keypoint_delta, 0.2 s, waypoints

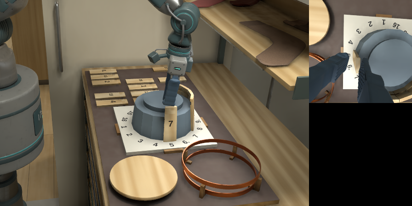R 67 530 1056, -12 99 3, 1 -3 100, 24. Base. Camera 701, 2 46 89, 100 -5 0

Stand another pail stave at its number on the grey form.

R494504516525498483513504483 B501500500
